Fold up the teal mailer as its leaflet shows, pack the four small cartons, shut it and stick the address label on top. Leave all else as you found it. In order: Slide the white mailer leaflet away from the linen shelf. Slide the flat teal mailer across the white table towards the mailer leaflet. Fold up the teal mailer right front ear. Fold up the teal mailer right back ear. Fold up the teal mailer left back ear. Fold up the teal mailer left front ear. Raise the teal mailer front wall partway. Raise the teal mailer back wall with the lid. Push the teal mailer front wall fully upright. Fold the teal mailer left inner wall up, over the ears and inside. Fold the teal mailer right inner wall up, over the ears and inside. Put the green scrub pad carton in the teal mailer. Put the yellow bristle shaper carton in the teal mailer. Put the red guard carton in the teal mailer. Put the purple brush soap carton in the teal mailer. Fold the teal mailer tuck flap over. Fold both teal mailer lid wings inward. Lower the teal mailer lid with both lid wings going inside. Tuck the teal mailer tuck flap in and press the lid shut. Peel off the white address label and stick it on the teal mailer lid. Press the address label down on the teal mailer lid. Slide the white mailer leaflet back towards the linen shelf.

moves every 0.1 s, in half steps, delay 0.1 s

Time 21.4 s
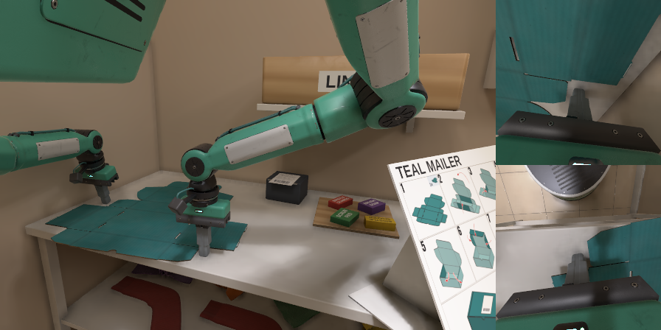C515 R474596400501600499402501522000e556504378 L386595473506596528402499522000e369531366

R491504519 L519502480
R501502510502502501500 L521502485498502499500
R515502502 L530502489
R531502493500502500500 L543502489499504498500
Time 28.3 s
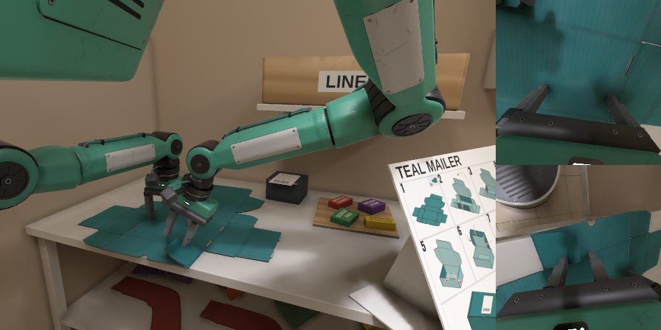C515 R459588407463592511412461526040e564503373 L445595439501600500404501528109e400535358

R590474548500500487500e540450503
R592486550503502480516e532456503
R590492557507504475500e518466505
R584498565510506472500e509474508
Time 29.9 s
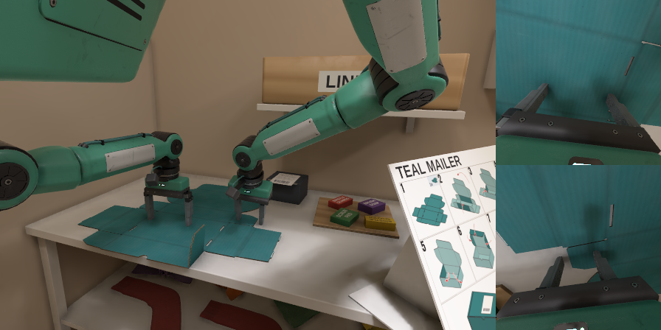C515 R500595443501596527404494528056e563496378 L445595439501600500404501528109e400536358

R488506502501502502500
R478506504501504502500e483504511
R475504506
R475502506
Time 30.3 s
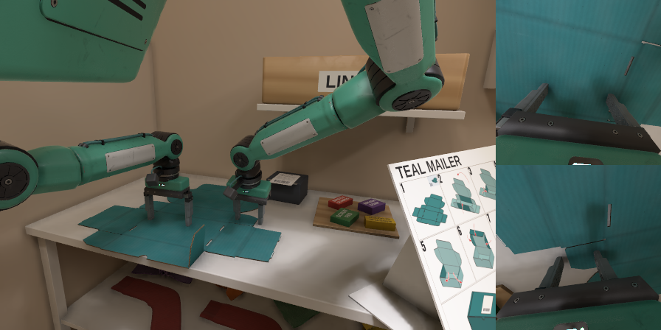C515 R499595444503596527405494530057e561496380 L445595439501600500404501528109e400536358

R482494503502500506500
R490486501503500510500
R490474501504500513500
R488466502505500517500
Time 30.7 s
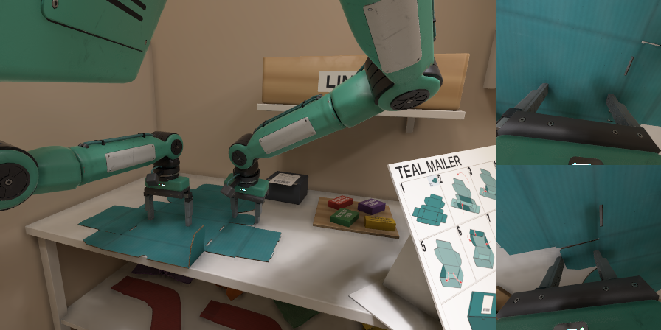C515 R497593444499596528405490530056e563496379 L445595439501600500404501528109e400536358

R482460503506500519500
R475456506505498517500
R461454510505498517500
R448454515508500521500e503490503
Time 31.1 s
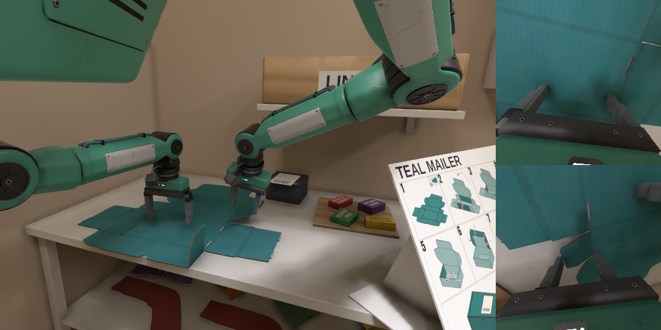C515 R495584445488594531407479530057e568493376 L445595439501600500404501528109e400536358

R433466520509500524500
R421484524509498529483
R416514525508498527500
R423546523506500521500
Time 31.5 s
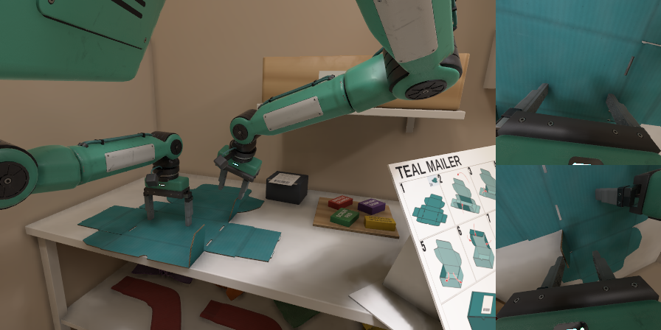C515 R481576449474589536411463528038e565493378 L445595439501600501404501528109e400535358

R443568517
R455562516
R465542508500498500500e456520515
R479534500496498495500 L493520496501500502460
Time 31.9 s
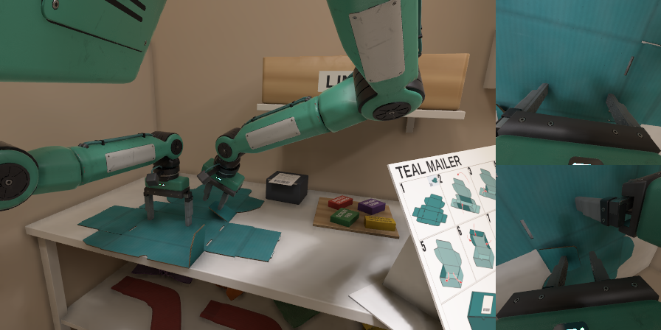C515 R471589452471589536413460527040e555501381 L445595439501600500404501528109e400536358

R493506490490498486500 L489498499502500499460
R500480473482496480520 L481472506501502498460
R493464456475494478500 L475450520506504492481
R482466441473494479500 L464444534512502490500
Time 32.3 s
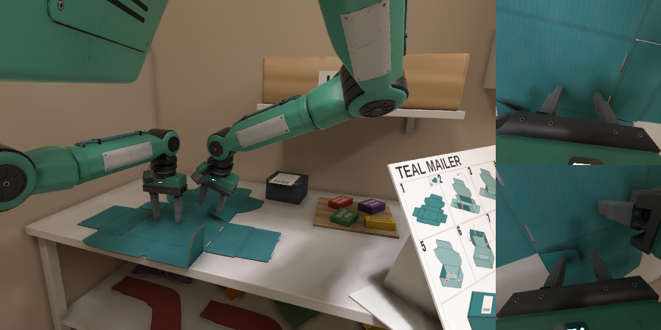C515 R470587448481595525408474529060e552498385 L442590442503600502405503530056e397536357

R471482429472496477500e461484530 L451458552519500488500
R463500425470498478540e450496528 L443470569525500486500
R459518433473498481540e440510522 L439490577522498489500
R462530443478500484528 L439504577517498493500
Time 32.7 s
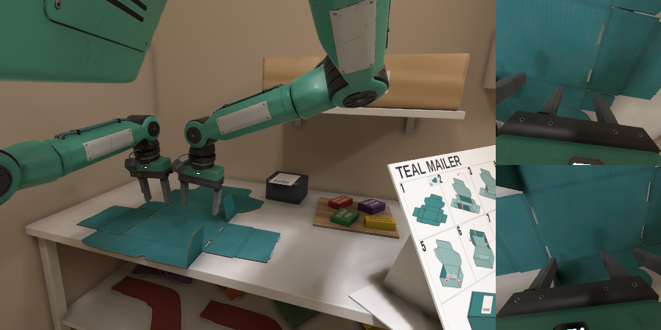C515 R464586434496600505405494530100e543497390 L431584455512598516405506530056e389536360

R477540465 L444520571511500495500
R492544486497500497500 L451532561508500498500
R501544498 L470536534506500498500
R501540498 L487534512
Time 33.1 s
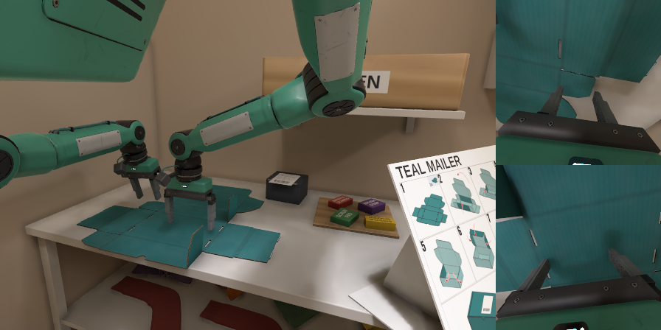C515 R461595429500600500405500530109e537502390 L422590468514596522405507530056e386531366

R501524498 L496530501
L500524500
L500518500
hold
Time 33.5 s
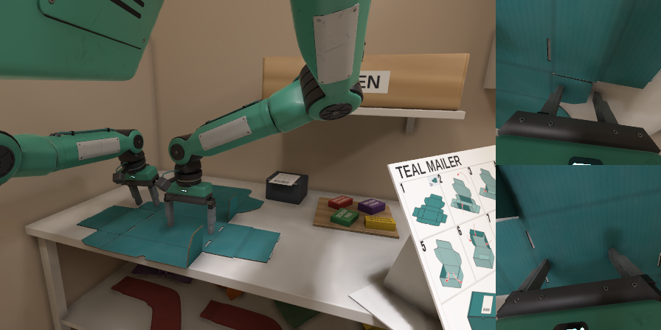C515 R461595429501600500405500530109e536502390 L421595468514596523405507530056e386531367

hold
L505504496
L511504495
L517504493
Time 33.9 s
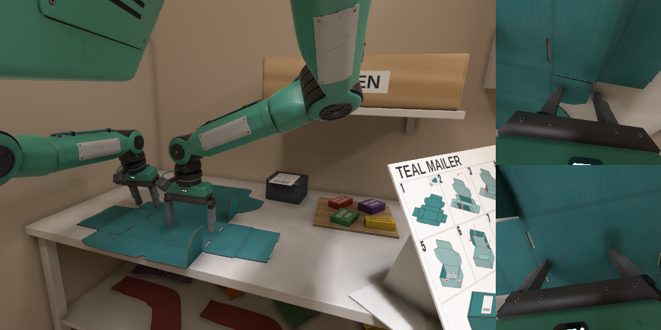C515 R461595429501600500405500530109e536502390 L421595468514596523405506530056e387531367

L517502493
L511494495499502496500
L507484496498502492500
L507474496494500487500
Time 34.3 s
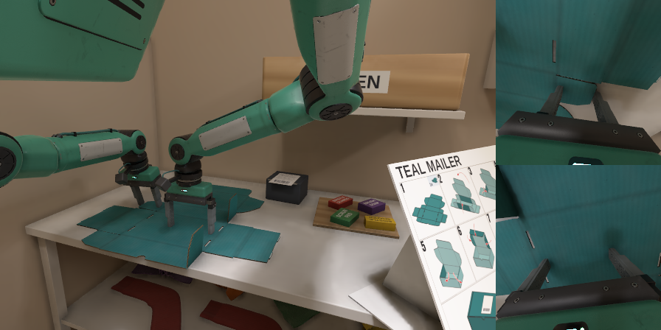C515 R461595429500600500405500530109e536502390 L423593468515596523405508531057e387531366

L509468495493500483500
L515462494495500483500
L521458492495500483500
L534456488493500483500
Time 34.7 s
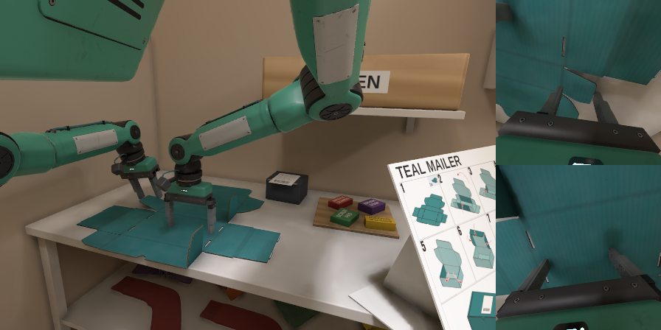C515 R461595429501600500405500530109e536502390 L425586467526595520407519530057e386531366

L547458484492500481500
L561470480493500477500
L565482479492500473484
L566500478493500477500
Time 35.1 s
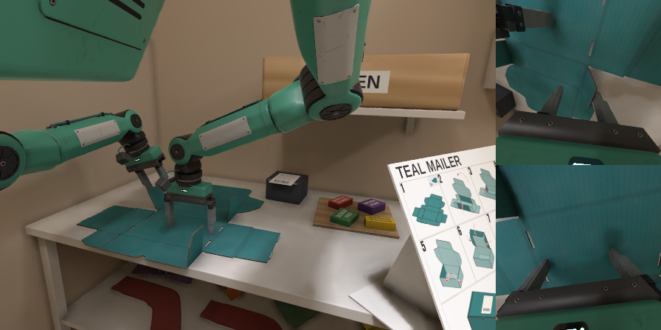C515 R461595429501600500405500530109e536502390 L436579463540591515411535529046e390532365

L563518479495500483500
L557536481
L543544485500500500500
L530546489501502504500
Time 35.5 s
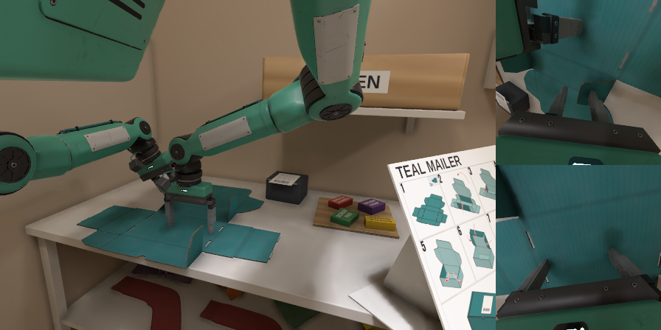C515 R461595429500600500405500530109e536502390 L448585459546588513413541528040e396533363

L516536491502500506500
L494506479
L474478462
L442466453497502503500
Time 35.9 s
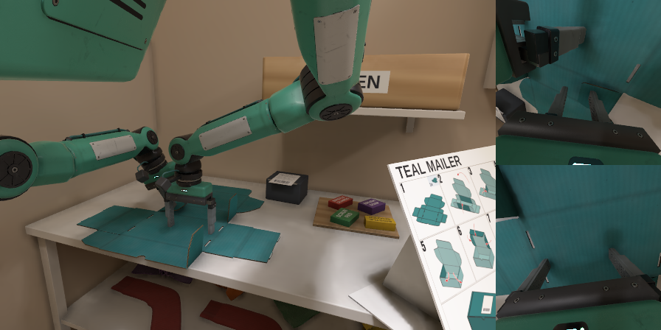C515 R461595429500600500405500530109e536502390 L448587455544589514412539528040e396536358

L421468451494504508500
L410478452488506516500
L408490452482508522516
L412496449481508527500
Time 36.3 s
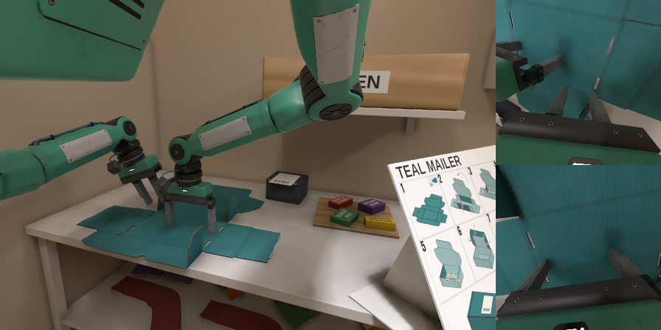C515 R461595429501600500405500530109e536502390 L430583444534594505410532529041e386540353

L414498444483506528500
L419506432490504528500
L424514420495504525500
L431526416500502521500
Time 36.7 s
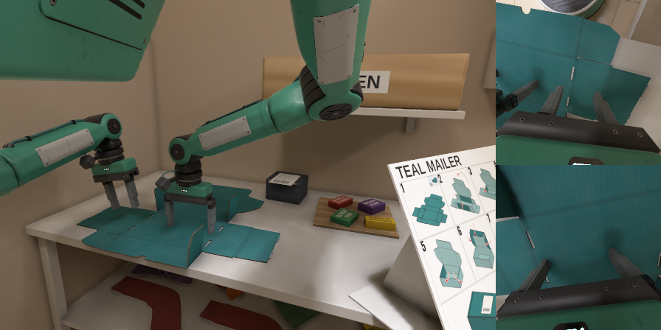C515 R461595429500600500405500530109e536502390 L412585428514599497406514531056e375544345

L442536425501500518500
L462540449502500512500
L482536476
L496534493499500502500
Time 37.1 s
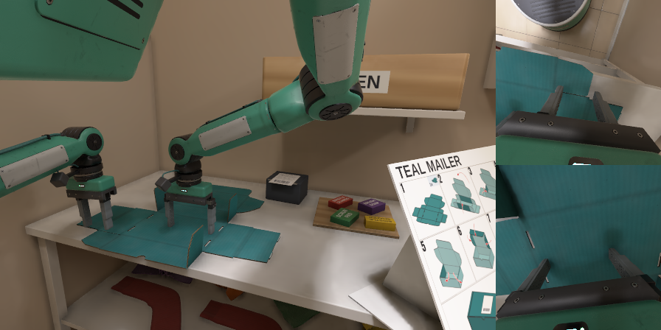C515 R461595429501600500405500530109e536502390 L405592419507600499405507531056e369547333

L499530498
L500518500
hold
hold
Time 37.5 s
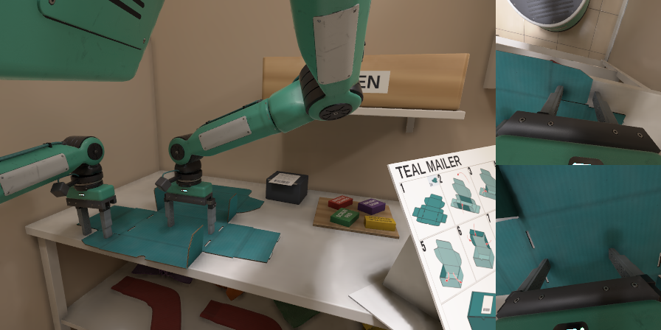C515 R461595429501600500405500530109e536502390 L405595419506600498405506531056e369547333

R499522498 L507504496
R499524498 L513504494
L517504493
L515502495
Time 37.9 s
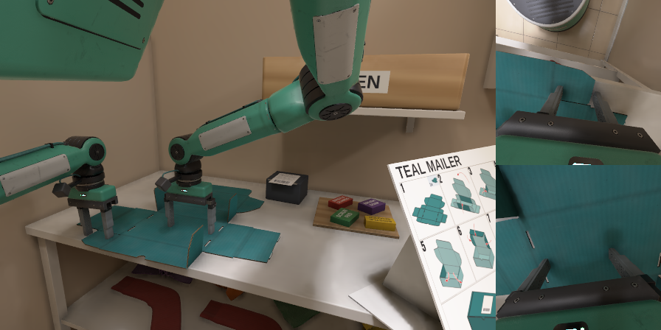C515 R461595429501600500405500530109e536502390 L406595418505600498405506531057e370547333

L511494497498500494500
L508484498497500490500
L510474497495500485500
L511466497495500483500
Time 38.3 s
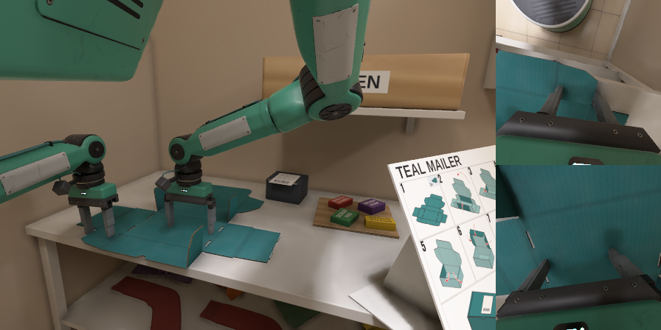C515 R461595429501600500405500530109e536502390 L407593418510599497405511530057e370547333

L517462495495500483500
L525458493495500483500
L536456489494502481500
L550460485492502479500
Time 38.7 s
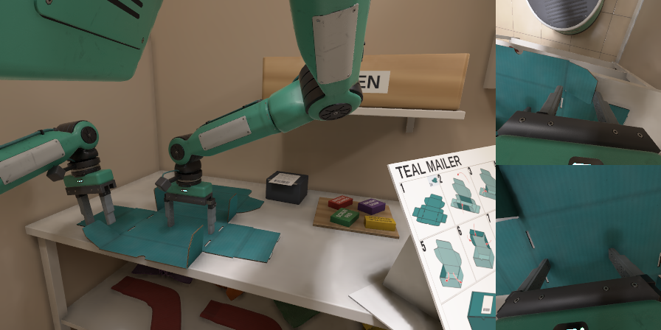C515 R461595429501600500405500530109e536502390 L410583417521598494407522530057e371547334

L565472479491500476500
L576490475491500471482
L584516473490502472500
L582546474491502478500
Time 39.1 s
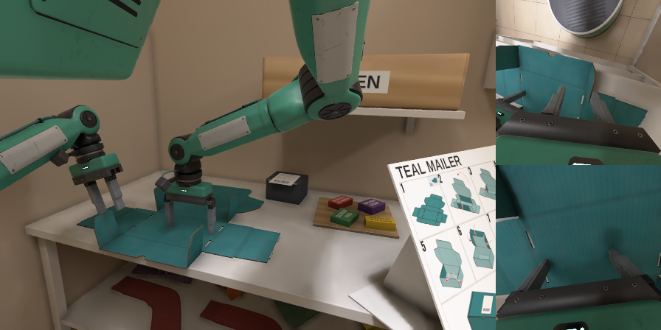C515 R461595429501600501405500530109e535502390 L423576413535593489411536529038e378548333

L565570479
L548566486498500494500
L531544491502500501500
R501524498 L516536489504500505460
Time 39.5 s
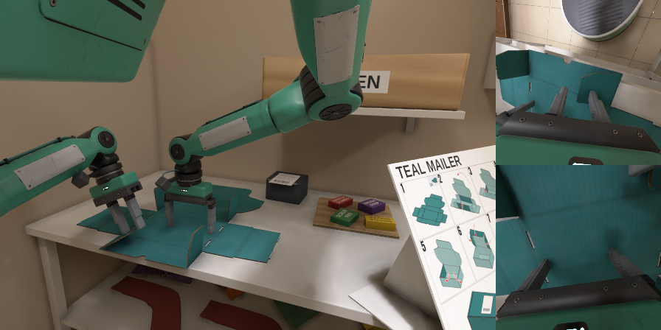C515 R461595429500600500405500530109e536502390 L433589410538592487413540528040e383549329

L495514476504500507500
L475494457504500513500
L451480442506500521500
L433476443508500527500
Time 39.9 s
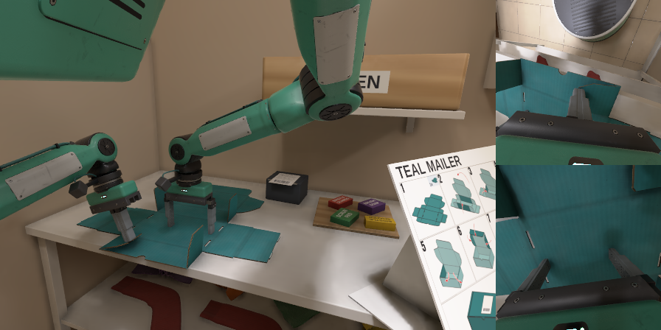C515 R461595429500600500405500530109e536502390 L429589402528595491409530529000e379550321

L426478464508500527500
L431484493507500523500
L441490513505500515500
L450496521503500511500
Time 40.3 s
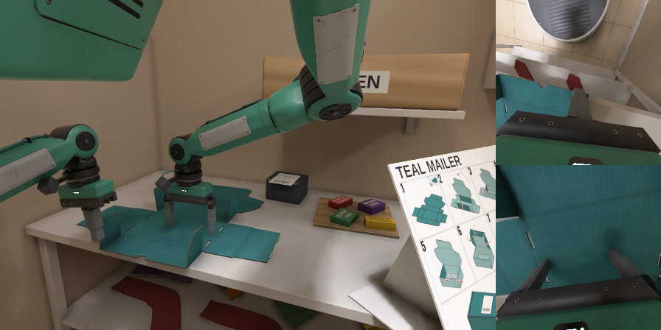C515 R461595429501600500405500530109e536502390 L415585398513599496406513530000e370550317

L471498515
L489500505
hold
L500500500
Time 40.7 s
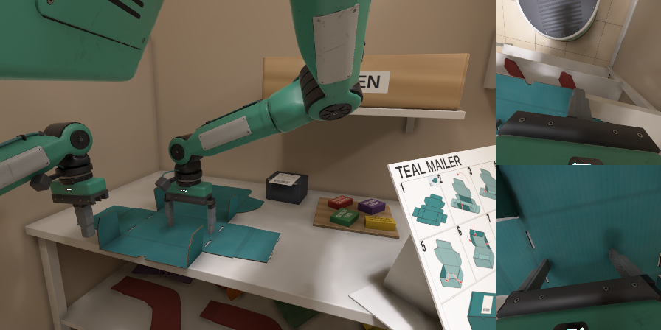C515 R461595429500600500405500530109e536502390 L411585400510599497405510531000e368550318

hold
hold
L501502502
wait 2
L501500502
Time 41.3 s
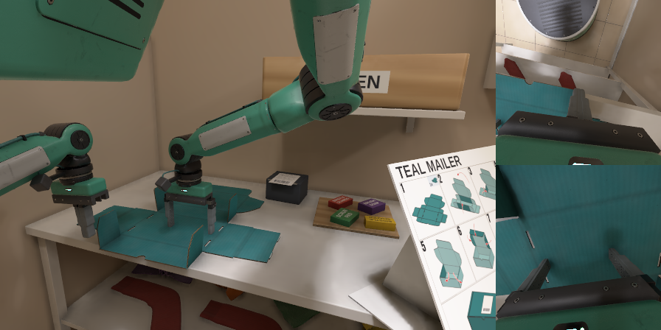C515 R461595429501600500405500530109e536502390 L411585400510599497405510531000e368550319

hold
hold
L509500510
R499526498 L516498520
L516488526
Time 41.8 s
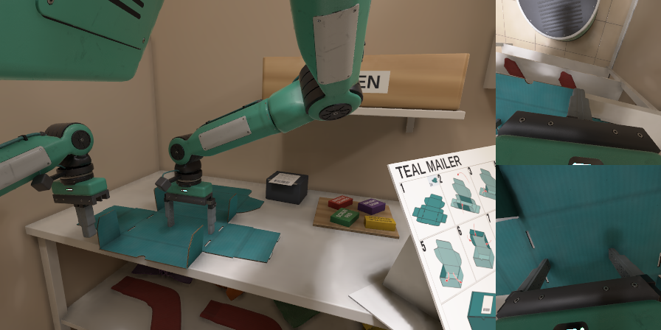C515 R461595429501600500405500530109e536502390 L412585401510599497405510531000e370550321

L510478526
L510470533
L512468540
L515472552
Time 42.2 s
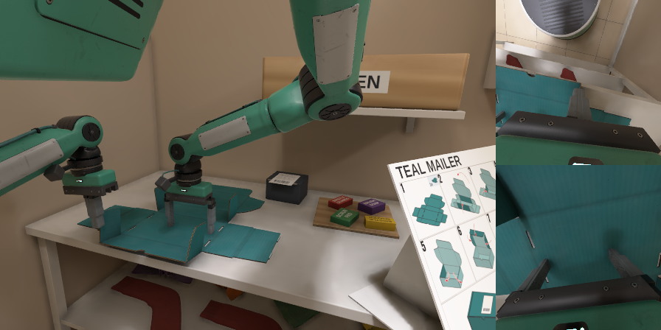C515 R461595430500600500405500531109e536502390 L414580407510599497405510531000e372549328

R501526496 L517478557
L518488561
L518498561
L517508556
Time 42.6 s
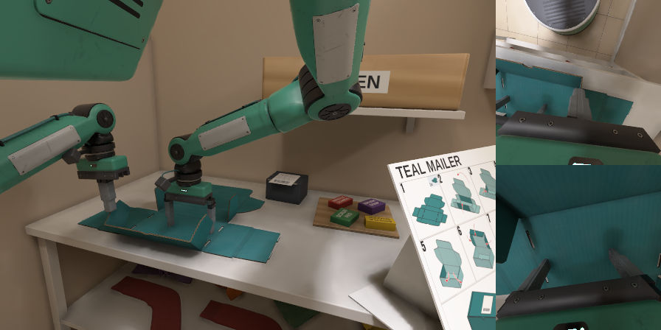C515 R461595430501600500405500531109e535502390 L418576418510599497405511531000e377546340

L514516548
L510520539
L507518531
L506496519505500496500
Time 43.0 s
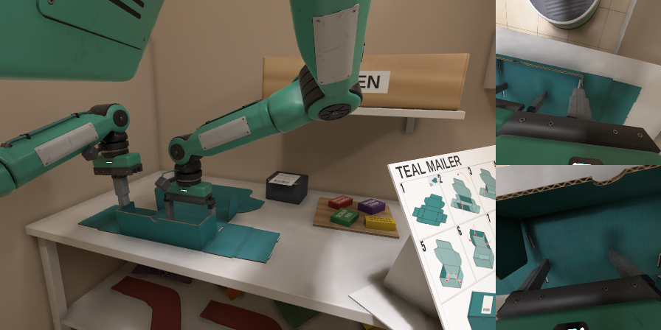C515 R461595430501600500405500531109e535502390 L421578428510599497405510531000e380543347

L505474517510498493526
L508466535517498493500
L513474559518498497500
L520486582522498496500
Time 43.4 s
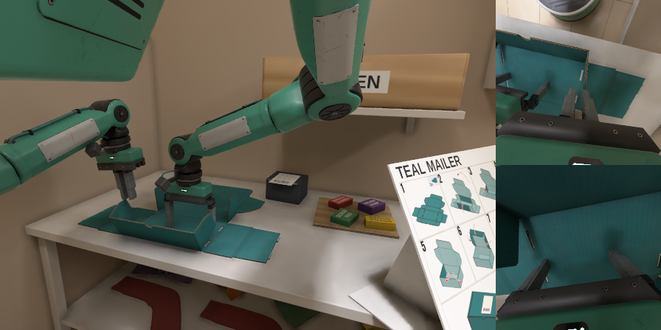C515 R461595430501600500405500531109e536502390 L423573434514599505405511531026e380542349

L526498593524498495500
L526510594526498496500
L528518594524498497500
L525524578516498497500
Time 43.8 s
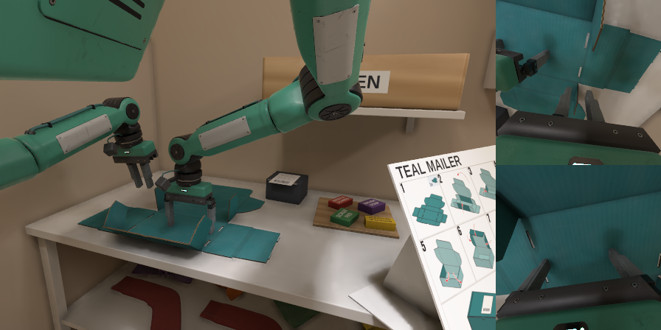C515 R461595430501600500405500531109e536502390 L428573453516596522405509531026e385537358

L519528563
L515536550504500499500
L513540544
L508542535
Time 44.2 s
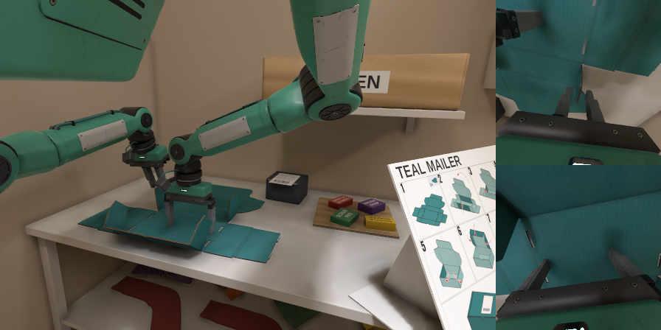C515 R461595430501600500405500531109e536502390 L433580466517595527405508531026e389532366

L506536527
L504522513
hold
hold
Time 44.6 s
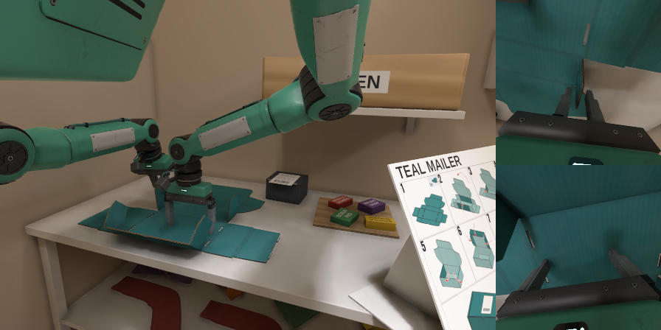C515 R461595430501600500405500531109e536502390 L434586471517595527405508531026e392529369

hold
hold
L498502501500500500497
hold
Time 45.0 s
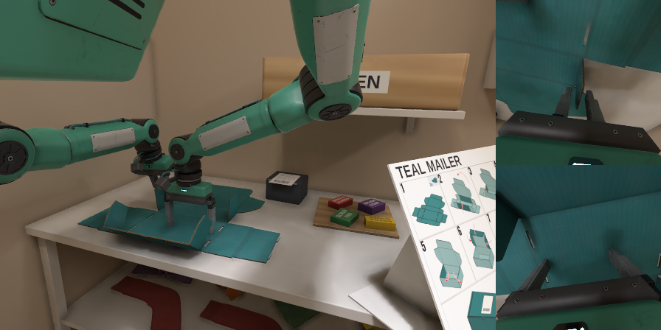C515 R461595430501600500405500531109e536502390 L434586471517595527405508531025e391529369

L500500500500500500497
hold
L500500500498500501497
hold
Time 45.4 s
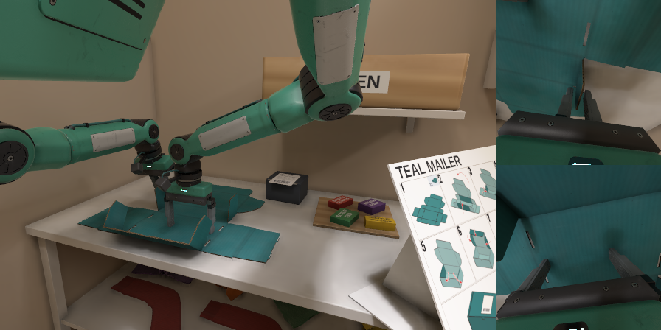C515 R461595430501600500405500531109e536502390 L434586471517595527405508531017e392529369

L500500500500500500497
hold
L498500501500500500497
L498500501
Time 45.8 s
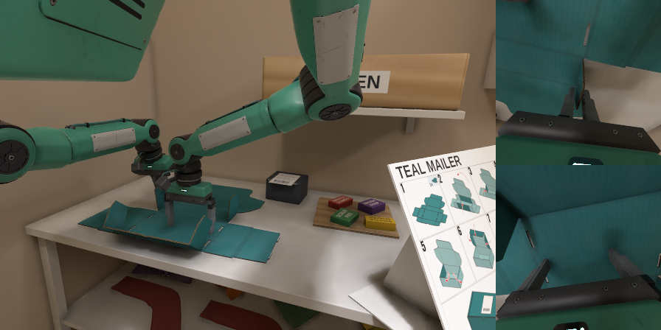C515 R461595430501600500405500531109e536502390 L434586471517595527405508531011e392529369

L498500501499500498497
hold
L500500500500500500497
hold
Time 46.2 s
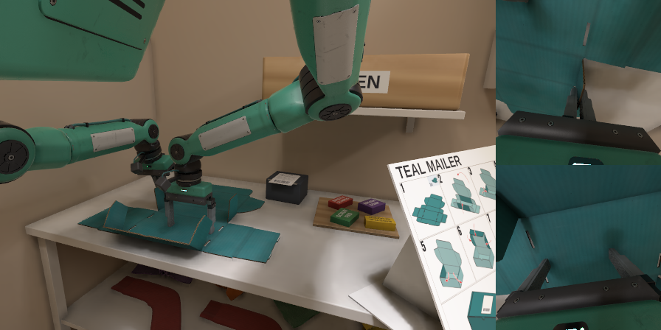C515 R461595430501600500405500531109e536502390 L434586471518595527405509531003e392529369

L496498499
L493490492501500502500
L492478479
L490470466501502504507
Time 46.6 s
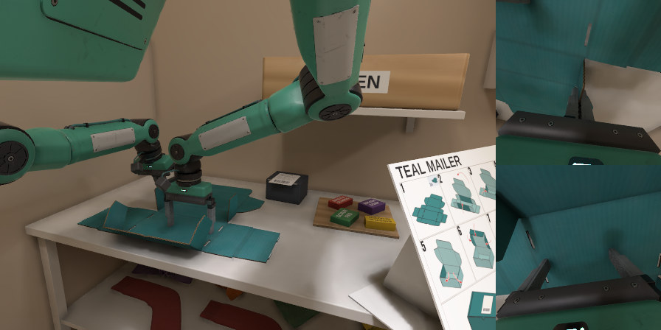C515 R460595430500600500405500530109e536502390 L434585470517595528405508531003e390531367

L488468453
L487474443497502503500
L486486438497500503500
L486500433497500503500
